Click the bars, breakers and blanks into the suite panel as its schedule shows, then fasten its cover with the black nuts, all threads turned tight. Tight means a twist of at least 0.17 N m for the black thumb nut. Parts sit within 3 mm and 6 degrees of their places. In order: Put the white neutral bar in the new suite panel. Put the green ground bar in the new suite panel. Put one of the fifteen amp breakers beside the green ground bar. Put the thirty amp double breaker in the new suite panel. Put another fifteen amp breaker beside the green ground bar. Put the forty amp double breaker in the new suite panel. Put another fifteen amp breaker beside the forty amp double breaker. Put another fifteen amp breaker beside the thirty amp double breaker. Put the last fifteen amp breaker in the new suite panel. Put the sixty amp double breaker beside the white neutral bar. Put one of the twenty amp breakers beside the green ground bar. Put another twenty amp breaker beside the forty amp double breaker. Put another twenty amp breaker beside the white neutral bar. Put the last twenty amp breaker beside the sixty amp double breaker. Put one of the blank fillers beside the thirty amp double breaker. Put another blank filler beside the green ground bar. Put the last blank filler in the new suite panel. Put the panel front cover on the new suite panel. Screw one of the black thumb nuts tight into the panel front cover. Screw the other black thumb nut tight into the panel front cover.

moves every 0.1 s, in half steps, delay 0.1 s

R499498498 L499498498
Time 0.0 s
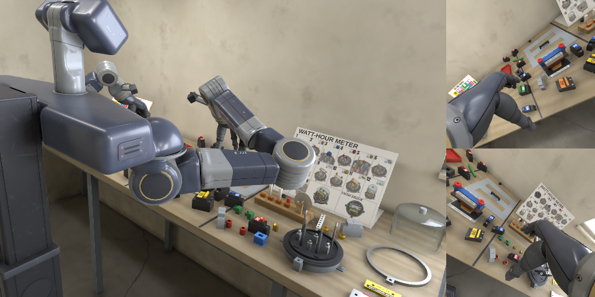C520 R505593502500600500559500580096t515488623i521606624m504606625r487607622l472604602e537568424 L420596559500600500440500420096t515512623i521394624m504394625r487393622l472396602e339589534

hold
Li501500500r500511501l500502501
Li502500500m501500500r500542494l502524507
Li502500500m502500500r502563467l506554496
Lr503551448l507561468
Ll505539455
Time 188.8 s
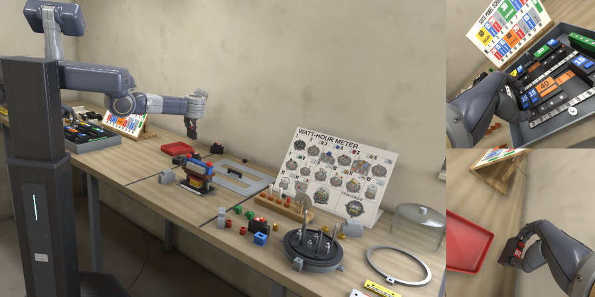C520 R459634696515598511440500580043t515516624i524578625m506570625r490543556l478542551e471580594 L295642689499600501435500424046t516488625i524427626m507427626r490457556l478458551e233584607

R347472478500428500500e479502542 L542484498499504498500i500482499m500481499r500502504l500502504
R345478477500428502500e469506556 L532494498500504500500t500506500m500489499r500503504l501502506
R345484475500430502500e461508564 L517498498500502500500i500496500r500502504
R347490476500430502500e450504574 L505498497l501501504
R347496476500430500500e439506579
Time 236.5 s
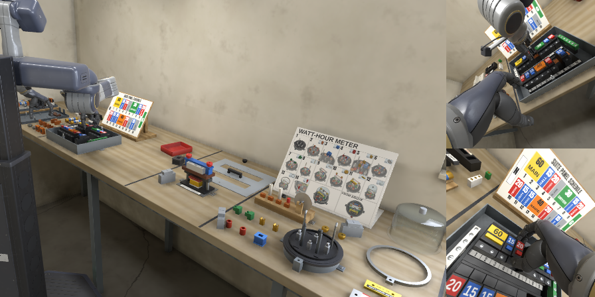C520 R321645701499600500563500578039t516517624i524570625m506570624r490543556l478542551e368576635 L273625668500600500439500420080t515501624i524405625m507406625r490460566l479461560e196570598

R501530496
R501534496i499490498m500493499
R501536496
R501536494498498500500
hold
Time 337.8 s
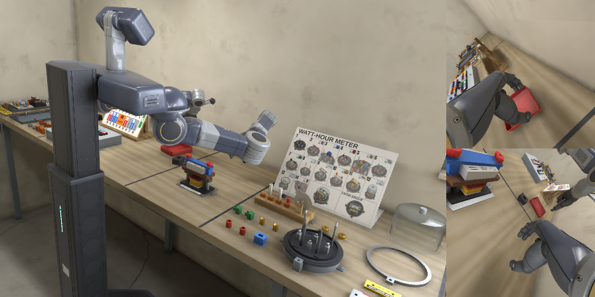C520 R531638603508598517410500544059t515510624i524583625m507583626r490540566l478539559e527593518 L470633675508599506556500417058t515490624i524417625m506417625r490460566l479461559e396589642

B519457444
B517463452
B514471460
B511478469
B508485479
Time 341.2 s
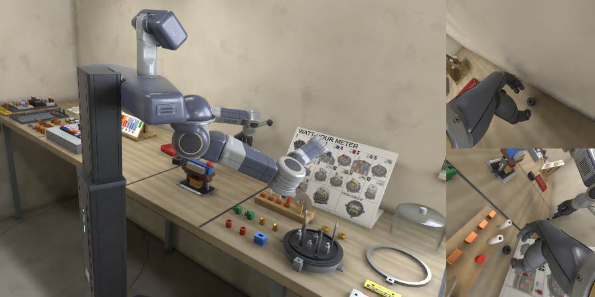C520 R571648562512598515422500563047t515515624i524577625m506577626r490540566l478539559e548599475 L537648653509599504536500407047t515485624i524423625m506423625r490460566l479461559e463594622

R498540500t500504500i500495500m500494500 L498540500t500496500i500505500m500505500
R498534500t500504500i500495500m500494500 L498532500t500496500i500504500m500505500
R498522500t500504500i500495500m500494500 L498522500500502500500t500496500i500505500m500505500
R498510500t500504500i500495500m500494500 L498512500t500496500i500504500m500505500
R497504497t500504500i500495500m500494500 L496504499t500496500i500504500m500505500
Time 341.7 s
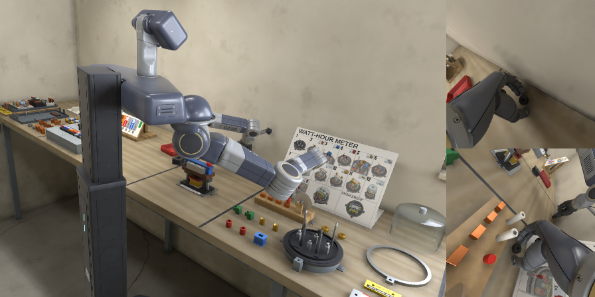C520 R571658562512598515422500563032t515521624i524569625m506567626r490540566l478539559e546603477 L537658654509599504536500407033t515479624i524430625m506431625r490460566l479461559e464597620

Rt500504500i500495500m500494500 L497500497t500495500i500505500m500505500
Rt500505500i500495500m500494499 Lt500495500m500505500
R498498500t500505500i500495500m500494499 Lt500495500i500505500m500505500
Rt499500500i500495500m500499499 Lt500495500i500505500m500505500
Ri500495500 Lt500500499i500503500m501500500
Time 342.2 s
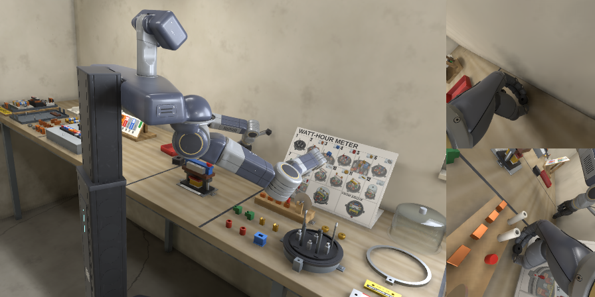C520 R571659562512598515422500563020t516526625i524562625m506560626r490540566l478539559e546604476 L537659654509599504536500407020t515473625i524437625m506438625r490460566l479461559e463598620

Rt500507498i500498499m500497498 Lt500492498i499502499m500503499r500500499
Rt502516496i499497498m500493497r500501498l501501498 Lt501483495i499505498m500506497r500500497l500500498
Rt502519496i499495498m500492498r500500497 Lt502478494i498508497m499509496l501500497
Rt502516496m499492497l501501497 Lt502480494i498509497r500500497
Ri499493498r500500497 Li498511496m499511495r500500497l501499497
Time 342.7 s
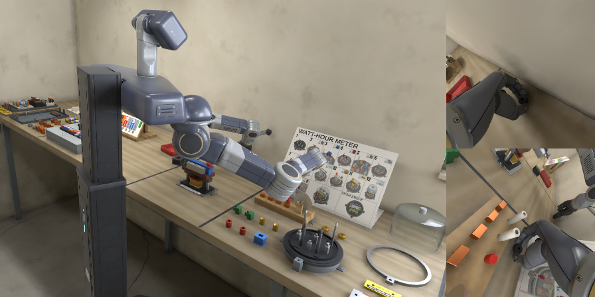C520 R571659562512598515422500563018t515528624i524561625m507559625r490541564l479540558e546604477 L537659654509599504536500407017t515470624i524438625m506439625r490460564l479461558e464598620

Rm499491496r500500497l500500498 Lr500500497
Rl500500498 Lt501481494m500510496r500500497l500500498
Rr500500497l500500498 L496498499i499510497r500500497l500500498
hold
Rr500501497l500501498 Lr500499497l500499498
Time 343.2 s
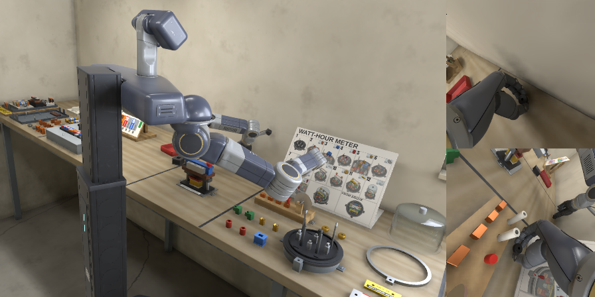C520 R571659562512598515422500563017t516528624i524561626m506559626r490540560l479540554e546604477 L537659654509599504536500407016t516471624i524438625m506440625r490460560l479460554e463598620

hold
hold
R498478500r500501498l500501498 L498482500r500499499l500499499
R494452500 L494462499500502500500
R477426502500496500500e512468495 L480440497500514498500
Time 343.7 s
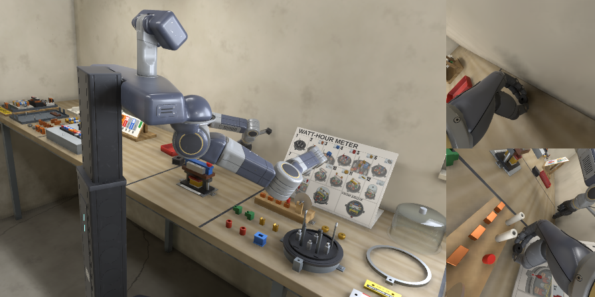C520 R571656562512598515422500563017t516528624i524561626m506559626r490541557l478542551e546603476 L537657654509599504535500406016t516470624i524438625m506440625r490459557l478459551e463597620

R455410507500492500500i498492497r500502499e512462493 L465430493500528498500t500480494r499499499
R428412515500486500500e511468499 L447432491500546500500
R408422520500482500500e509474506 L433442487500560502500e389486556
R395424523500480500500e509474515 L421452484500570502500e368488547
R377416529500476500500i499493498e507470529 L408460479498584500500e340492536
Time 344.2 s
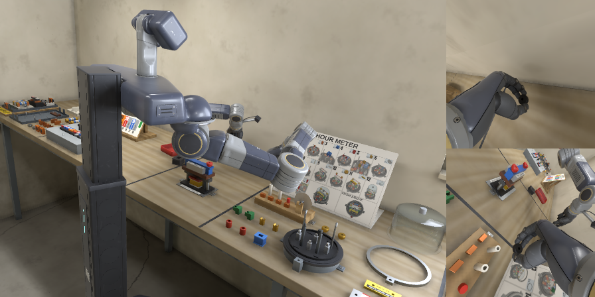C520 R554634566511598516415500553017t516528624i524560625m506559625r490543555l478542551e549595474 L524640651510599500497501400016t515470624i524439625m506439625r490458556l478459551e443593633

R362418531500472500500e507468545 L397472476498594500500e321498514
R360438530500472500500e503474552 L397484476500594500500e329502492
R366460530500474502500e497482559 L403494475500590500500e347488478
R377480529500476502500e494490563 L411500477498584500500e370484467
R382494526501478502500e490496564 L419498479498580500500e400496462
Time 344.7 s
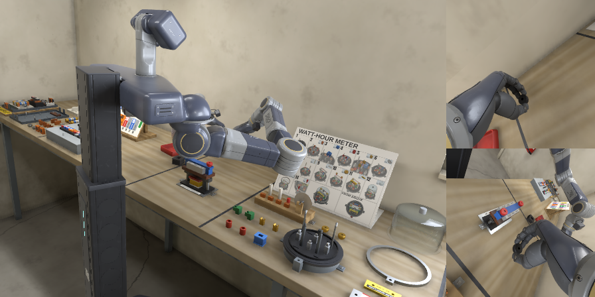C520 R517618574506598518405501531017t516528624i524560625m506559625r490543555l478542551e550587486 L497635645506600493423500436016t515470624i524439625m506439625r490458556l478459551e398591635

R378500525502476500500e484498570 L426498481498574500500
R367500528500474500500e473498588 L436498484498564500500
R358500530500472500500e465492596 L450498487498550500500
R358500530502472500500e457490596 L469498492498530500500
R373498528502474500500t501517495i498492497m500491495e450492591 L485498494500514500500
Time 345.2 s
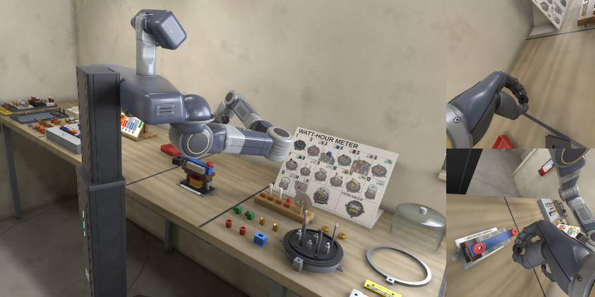C520 R481618583502598519400501507017t516528624i524560625m506559625r490543555l478542551e544585507 L480635641502599490401500488016t515470624i524439625m506439625r490458556l478459551e379592626

R398498521501480502500t502519495i498491497m500490495e452494575
R429500513500486502500t502521494i498490496m500489495
R459498506500492500500t502518495i498492497m499491496
R481498501502496500500t501515496i498493498m499492497 L500498498
hold
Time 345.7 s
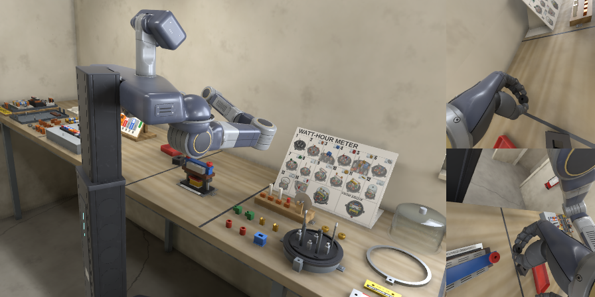C520 R460618588499598519400501492017t516527625i524560625m506558625r490543555l478542551e533583525 L479635641501599490400500492016t515470624i524439625m506439625r490458556l478459551e378592625

Ri499493498
hold
hold
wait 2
R501500496 L501498496
hold
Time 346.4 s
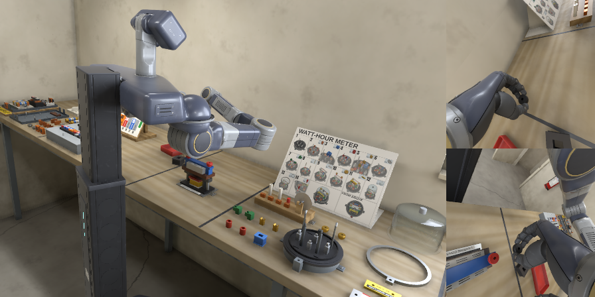C520 R460618588499598519400500492017t516527624i524560625m506558625r490543555l478542551e533584525 L479635641501599490400500492016t515470624i524439625m506439625r490458556l478459551e378592625

hold
hold
B499501500
B497504499
B493508498
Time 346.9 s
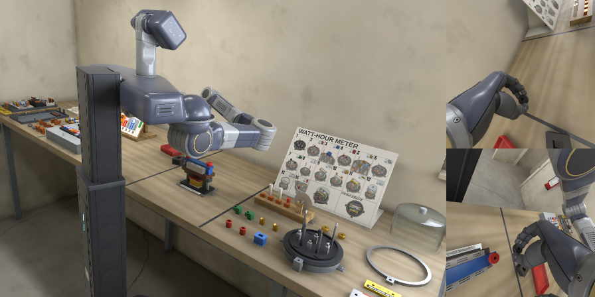C520 R460618588498598519400500492017t516527624i524560625m506558625r490543555l478542551e533584525 L479635641501599490400500492016t515470624i524439625m506439625r490458556l478459551e378592625

R497498497 B490513496
B486517495
B482522493
B479526492
B476529491
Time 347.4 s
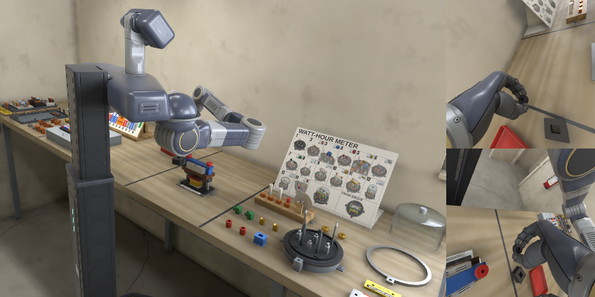C520 R450618591499598520400500494017t516527624i524560625m506558625r490543555l478542551e524584527 L470635643501599490400500494016t515470624i524439625m506439625r490458556l478459551e370592629

L499500498 B473533490
Rt500514496 B470537489
B468540488
B465543487
B463546486
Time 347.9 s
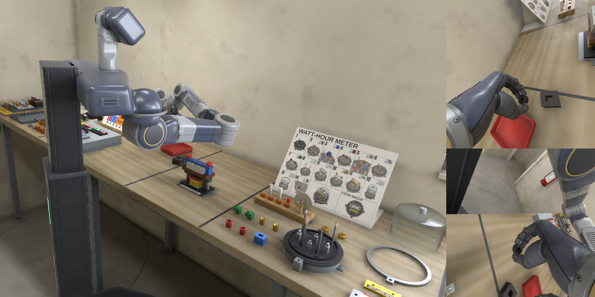C520 R429618598500598520400500498017t515527624i524560625m506558625r490543555l478542551e501584530 L451635649500599490400500498016t515470624i524439625m506439625r490458556l478459551e352592638

B461549486
B459551485
B458553484
B457555483
B456556483
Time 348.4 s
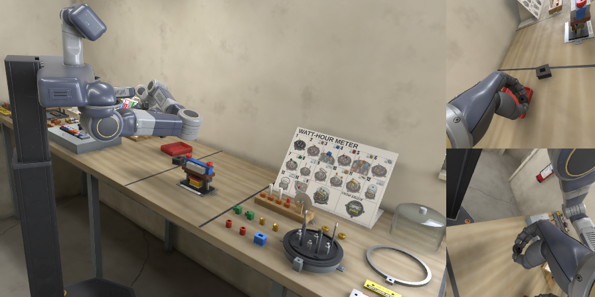C520 R400618609501598519400500504017t515527624i524560625m506558625r490543555l478542551e469584537 L426635659500599490400500504016t515470624i524439625m506439625r490458556l478459551e326592654

B455556483
B454557483
B454557483
B454557483
B455557484
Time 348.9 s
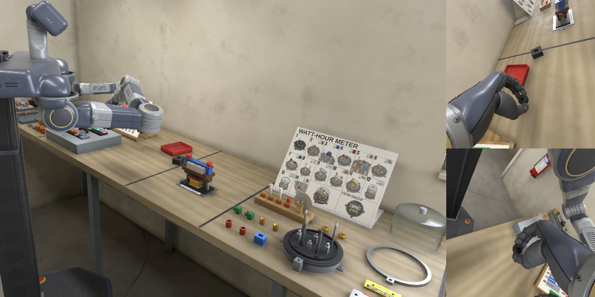C520 R369618623502598519401500511017t515527624i524560625m506558625r490543555l478542551e433584547 L397635672499599490401500510016t515470624i524439625m506439625r490458556l478459551e298592673

B456556484
B457554484
B458552484
B460550484
B462548485
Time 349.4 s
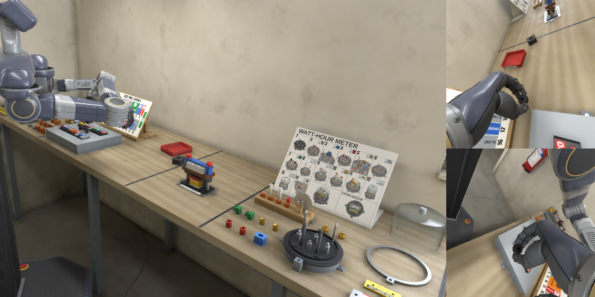C520 R340618639503598519401500517017t515527624i524560625m506558625r490543555l478542551e399584560 L371635686498599490401500516016t515470624i524439625m506439625r490458556l478459551e272592694

B463546487
B465543488
B468540488
B471536489
B474532490
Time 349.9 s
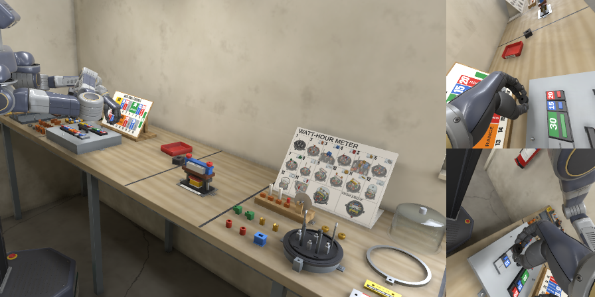C520 R317618654504598519402500522017t515527624i524560625m506558625r490543555l478542551e372584571 L351635699498599490402500521016t515470624i524439625m506439625r490458556l478459551e252592711

B477528491
B480524492
B484520494
B487516496
B491512497
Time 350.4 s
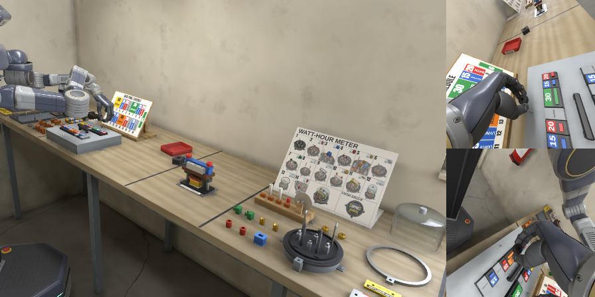C520 R305618662505598519403500524017t515527624i524560625m506558625r490543555l478542551e356584578 L340635706498599490403500524016t515470624i524439625m506439625r490458556l478459551e240592723

B494508498
hold
hold
hold
R496516499m500491496
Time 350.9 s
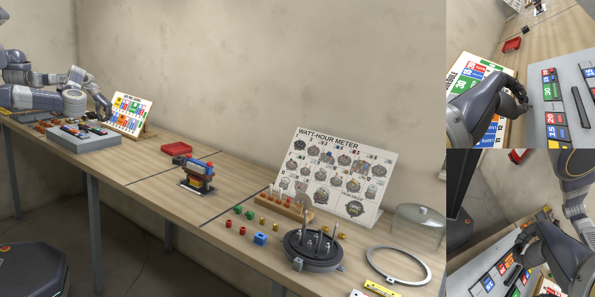C520 R303618664505598519403500525017t515527624i524560625m506558625r490543555l478542551e352584581 L338635708498599490403500525016t515470624i524439625m506439625r490458556l478459551e237592726

R491534502 L494496500
R486556505500498500500 L486496507
R486568505e493532502 L483498510500498500500
R491560504 L488498505
R494540500t501516496
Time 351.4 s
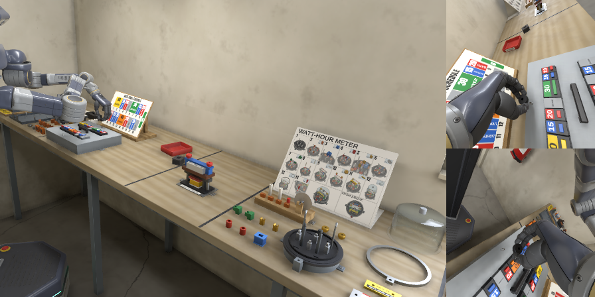C520 R300631665505598519403500524017t515527624i524560625m506558625r490543555l478542551e351590581 L336635709498599490403500524016t515470624i524439625m506439625r490458556l478459551e235593725

R497520497t501515497
R499506498
Rt501515496
R499500498 Lt502481494i498511496m500510495r500499500
hold
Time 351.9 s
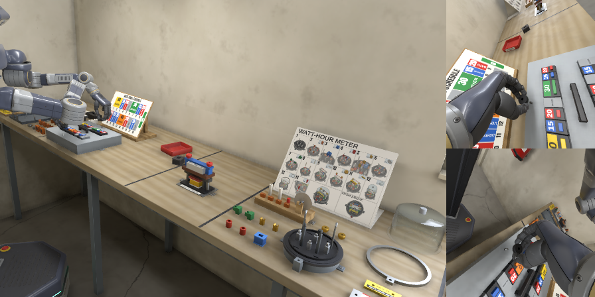C520 R300635665505598519403500524017t515527625i524560625m506558625r490543555l478542551e350593581 L335635709498599490403500524016t515470624i524439625m506439625r490458556l478459551e235593725

hold
hold
hold
hold
R497508495 L497508495
R495518495 L498520493
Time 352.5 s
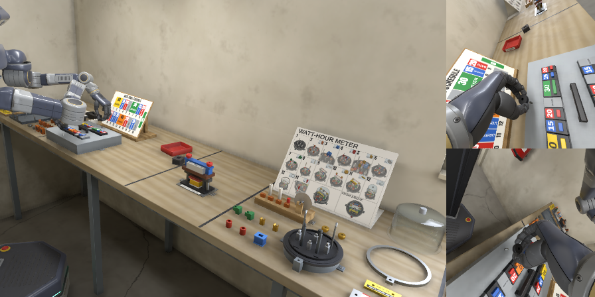C520 R300635665505598519403500524017t515527625i524560625m506558625r490543555l478542551e350593581 L335635709498599490403500524016t516471624i524439625m506440625r490457556l478459551e235593725

R495526495 L500528494
R495528495 L501530496
R497520495 L501520496
R499508496 L499508496
R500502498498504500500 L499502498500504500500
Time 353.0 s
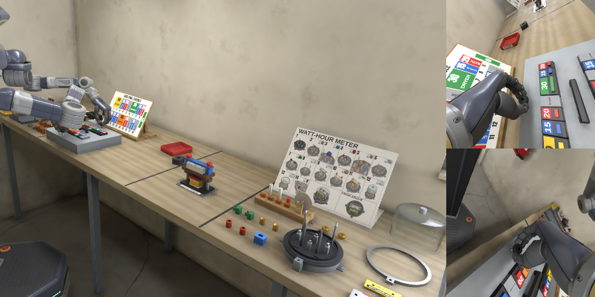C520 R299641665505598519403500524017t515527625i524560625m506558625r490543555l478542551e349596580 L336642709498599490403500524016t516471624i524439625m506440625r490457556l478459551e235597724

R498500500498508500500 L498500500500508500500
R496500499500508500500 L498498500500510500500
R496500499502508500500 L498498500500508500500
R497500497500510500500e503494495 L497500497500508500500e503496503
R497500495500510500500 L497500495500510500500
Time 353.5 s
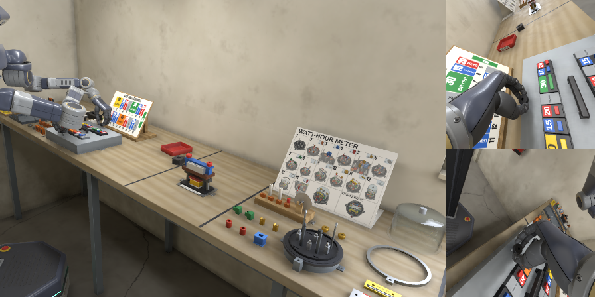C520 R299642665506598518405500530017t515527625i524560625m506558625r490543555l478542551e349597579 L336642709497599490404500530016t516471624i524439625m506440625r490457556l478459551e236597724

R497500495500508500500 L497500495500510500500t500480493m500509496
R499502496500508500500 L499500496500510500500
R500500498500510500500 L501502496500508500500
R500500498500512500500 L500502498502510500500
R499504498500518500500 L499506498500518500500
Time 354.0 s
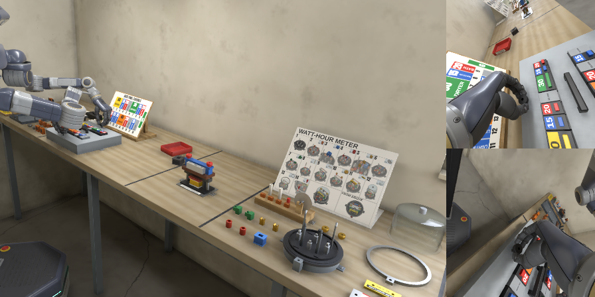C520 R299642664507598517408500538017t515527625i524560625m506558625r490543555l478542551e350596578 L336643709496599490408500538016t516471624i524439625m507440625r490457556l478459551e237597724

R498508500502528500500 L499508498500528500500
R498510500500534498500t501516496e507490487 L500510498500534500500
R500510498499534498500t502518495i499493497m500490495 L500512500500534500500
R500508498500520500500t503520494i498492497 L498512500500522500500i498509497m499507497
R500508498t503521494m499489495
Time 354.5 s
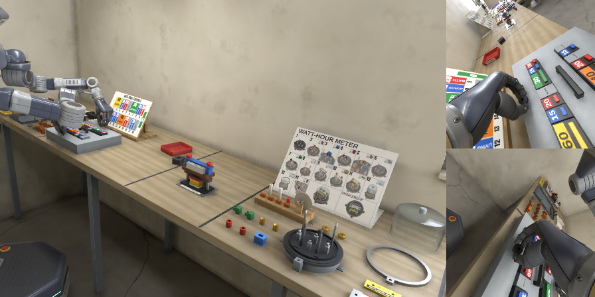C520 R299643664512598515420500560017t514527625i524559625m506558625r490543555l478542551e352594575 L336644708494599491420500560016t515471624i524439625m507440625r490457556l478459551e243598725

hold
Ri499491497
R499500496498502501500t502516496i499493498m500492497 L496498499502500499500t501485496i498508497m500507497
R501500496490502506500t501505499i500498499m500497499 L495496497512500495500t500495499i499503499m500503499
R503498495482500512500t500499500i500501500m500501500 L494494499519498490500t500501500i500499500m500499500e480490499
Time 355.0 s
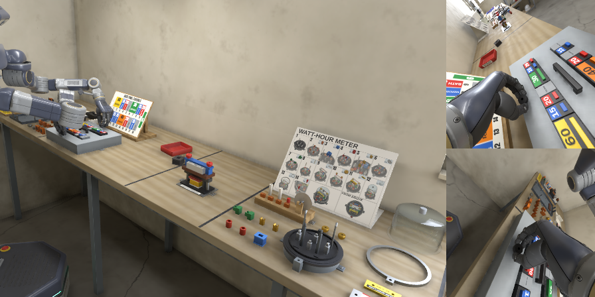C520 R299644665511598515422500563017t515527625i523560625m506558625r490543555l478542551e352595575 L336644708494600492422501563016t515470624i524438625m506439625r490457556l478459551e244599725

R503498495480500515500t500497500i500502500m500501499 L506496510513498491500t500502500i500499500m500498500
R500498494482500514500t500495500i499502500m500501499 L513496524505500495500t500504500i500498500m500498500
R490498483489500510500i499503500m500500499 L494498525m500498500
R483498471t500499500m501499498 L467498514t500501500
R502500469m501497498 L457498491e465498493
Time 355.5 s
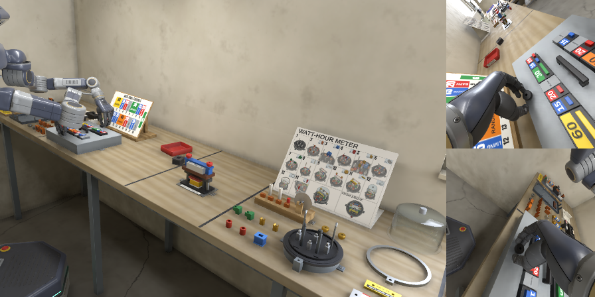C520 R299644663500600501423500563026t515524625i523564625m505565626r490543555l478542551e350595577 L336644712500600500422500563026t515474624i525430626m506436625r490457556l478459551e242598725

R530500481m500495498e507498479 L462500472i499513498
R538498504m499492497 L479502460i499518497
R537500524m499485496 L498502452i498518496m502509497
R522502536m498478494 L523502467i499506498m501514496
R506504543i499496499m498477493 L544502482i500498501m500510497
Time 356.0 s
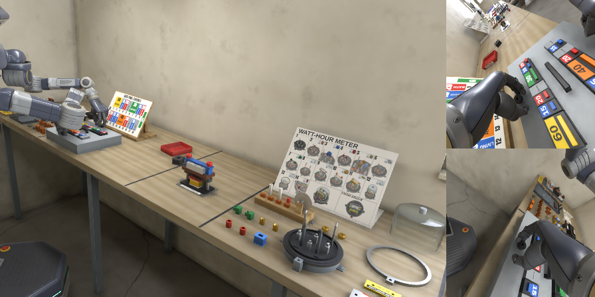C520 R302644662499600500422499562034t515524625i524568626m507576628r490543555l478542551e351596576 L331644706500600501422500562024t515473624i524438624m506430626r490457556l478459551e237598724

R483502533i499493498m499483493 L547502504i500494502m500499500r500502502l500501502
R463498515i499495498m500499499e491490529 L531498522t499499500i500494501m500496501r500502504l500501504
R457498491t500501500i500501500m501511504r500498504l501498504 L509496537t492492499r500501504
R466498473500500500500t502504500 L491498543t490488499r500500503l501501502
R484500457t507510500m500508503r500499504 L468500529t493488498e470496496
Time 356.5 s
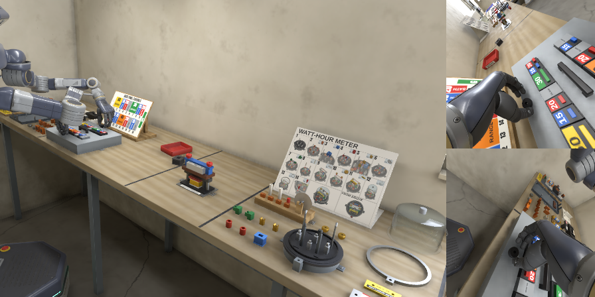C520 R298644668501600500423500563029t509517625i523564624m506558622r490543556l478541551e349594583 L339644709499600501422499562032t518481625i523434625m506434625r490459560l478460554e245598725

R502498453t509513499m500503501r500500502 L454496511t499498499m500499500r500500502l500500502e460496494
R523496465l500500501 L453494488t501501500r500501503l500500502
R538498481t500501499i501501500m500501500r500500502l500500502 L462498470i501509499r500500502
R540500504t499498500 L481502460t501502501i500515499r500500502l501500501
R535502523m499491497r500500502l500500502 L499502454i499515498m501509498r500500501
